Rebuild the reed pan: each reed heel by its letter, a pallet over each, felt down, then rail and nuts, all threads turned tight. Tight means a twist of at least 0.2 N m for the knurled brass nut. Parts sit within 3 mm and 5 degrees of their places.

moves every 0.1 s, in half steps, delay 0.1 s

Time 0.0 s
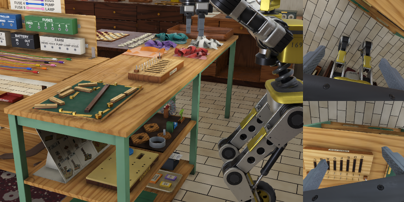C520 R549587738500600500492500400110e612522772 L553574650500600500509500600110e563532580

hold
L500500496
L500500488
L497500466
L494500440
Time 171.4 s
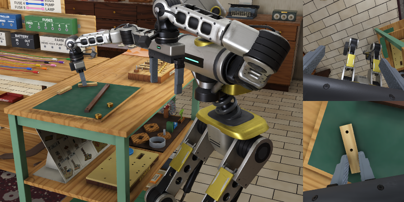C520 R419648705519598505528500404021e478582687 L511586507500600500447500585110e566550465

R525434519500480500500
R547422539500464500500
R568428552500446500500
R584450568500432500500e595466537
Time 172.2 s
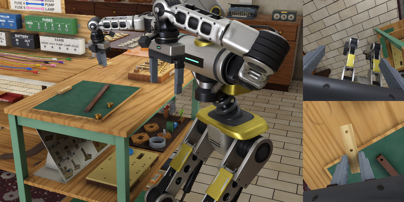C520 R443629724511598517583500444021e507570698 L511586507500600500447500585110e566550465

R596500575500420500500e600502501
R596502575500420500500e594508495
R596500575500420500500e584514492
R596500575500420500500e570518490
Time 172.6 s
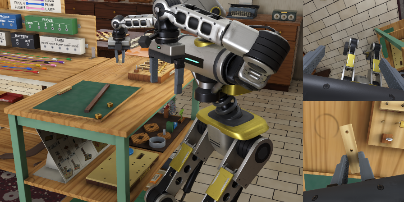C520 R467629743498598520600500507021e534570698 L511586507500600500447500585110e566550465

R596500573500420498500e558526488
R594498571502422500500
R592500569502422500500
R588504563502426500500
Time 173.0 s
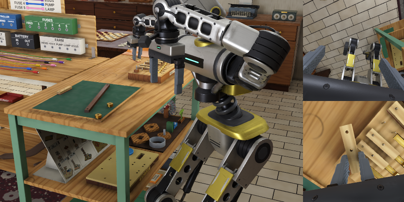C520 R488629758487598515579501561021e543576696 L511586507500600500447500585110e566550465

R580510558502432498500
R561518546502448498500
R543524531500464498500
R523520517500480498500
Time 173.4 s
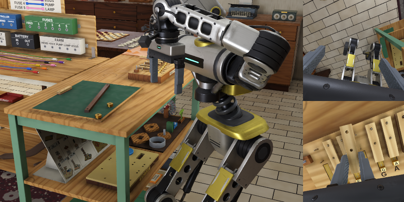C520 R502631769482598510549500587021e540579697 L511586507500600500447500585110e566550465

R508512506502492500500
R502506502502498500500
hold
R498500500
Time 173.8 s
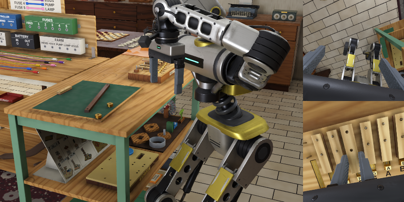C520 R505634771482598508541500591021e538581698 L511586507500600500447500585110e566550465

hold
R500498500500498500500
R500502500
R500506498500500500500
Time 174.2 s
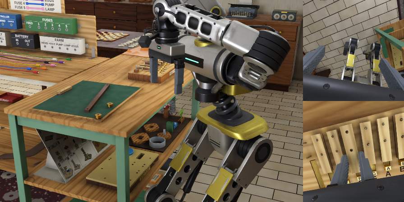C520 R505634771482598508540500592021e537581698 L511586507500600500447500585110e566550465

R500510498
R500512500
R500512500
R500512500
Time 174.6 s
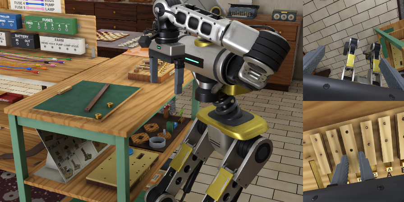C520 R505636771482598508540500592021e538582698 L511586507500600500447500585110e566550465

R500516500
R500520500
R500516500
R500512500
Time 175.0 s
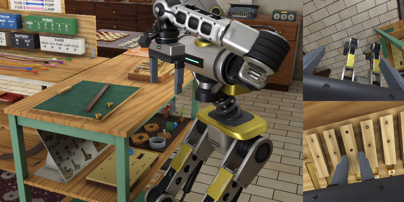C520 R505639771482598508540500592021e538584698 L511586507500600500447500585110e566550465

hold
R500502500
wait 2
R500502500500500500510
R500502500500500500503
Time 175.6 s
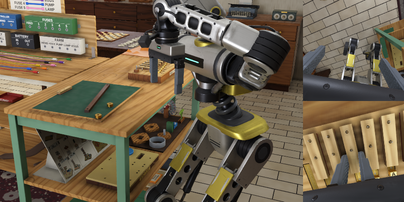C520 R505641771482598508540500592021e538584698 L511586507500600500447500585110e566550465

hold
hold
hold
hold
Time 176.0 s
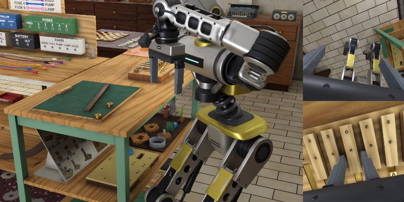C520 R505641771482598508540500592023e538585698 L511586507500600500447500585110e566550465

hold
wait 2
R500490500
R496478498
R486458488500494500500
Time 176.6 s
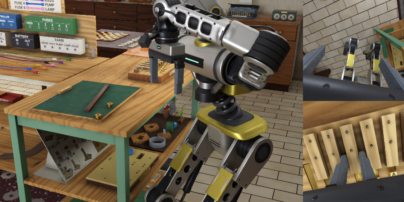C520 R505639771482598508540500592024e538583698 L511586507500600500447500585110e566550465

R471446477500488500500
R447452458500478500500
R424468442498468500500e508490496
R408486429498462500500
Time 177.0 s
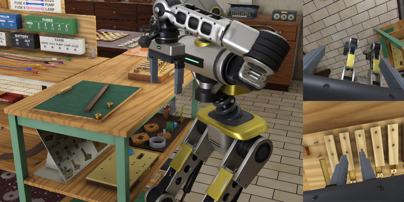C520 R499630766481598507532499595024e540579697 L511586507500600500447500585110e566550465

R398496421500458500500
R395500417500456500500
R393500417498454500500e466506509
R394500419498454500500
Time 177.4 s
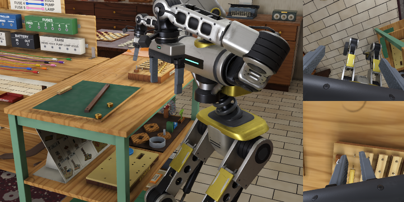C520 R475629747481598500498499600024e537578698 L511586507500600500447500585110e566551465

R396500419500456502505
R397502417500456500500
R395500417498456500504e432506506
R393500417498456500500e424508502
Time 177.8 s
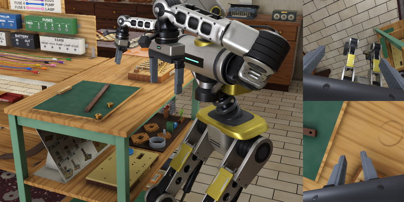C520 R452629729482598493465500593033e524579700 L511586507500600500447500585110e566550465

R396500419500456502503e414504501
R398500419500456500500e410504493
R396500419500456500500e404504485
R396504419500456500500e397508477
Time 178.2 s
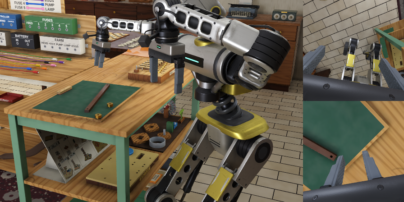C520 R433629714484598488439500579036e510579699 L511586507500600500447500585110e566550465

R398508421500458502500
R404522423500460502500
R412534429500462500500
R430542446500470500500
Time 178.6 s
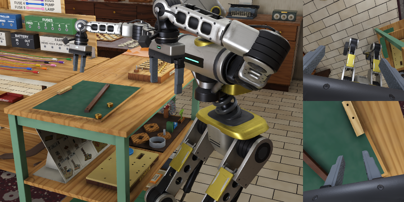C520 R408632695490598483415500553036e482581690 L511586507500600500447500585110e566550465

R451542463500480502500
R475530483500490502500
R490516492
R498506498500498500500
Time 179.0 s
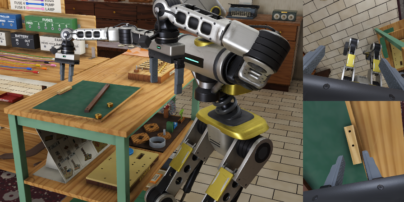C520 R399639688492598482409500542036e475583684 L511586507500600500447500585110e566550465

hold
hold
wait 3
R500500502
hold
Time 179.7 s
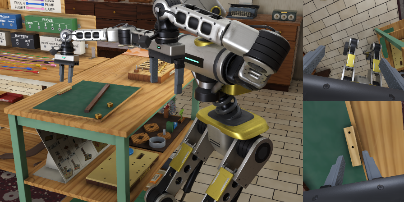C520 R399640688492598482409500541036e474583684 L511586507500600500447500585110e566550465

hold
hold
R500502500
R500508500
R500518500
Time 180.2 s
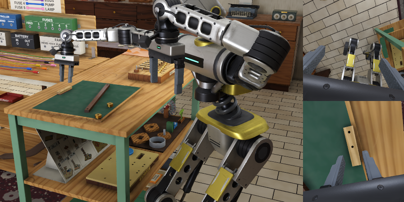C520 R399641688492598482409500541036e474583684 L511586507500600500447500585110e566550465

R500528500
R500534498
R500532500
R500522500
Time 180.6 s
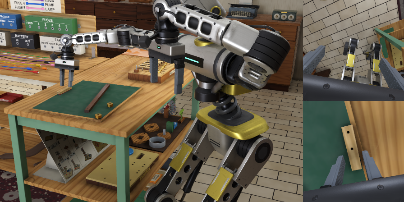C520 R399647688492598482409500541036e474584684 L511586507500600500447500585110e566550465

R500512500
R500504500
hold
R500500500500500500464
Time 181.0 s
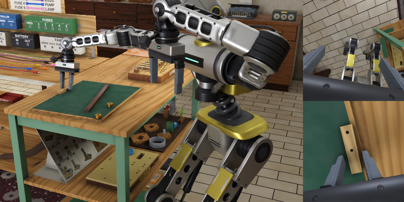C520 R399649688492598482409500541036e473584684 L511586507500600500447500585110e566550465

R500500500
hold
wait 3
R502490500
R504478498
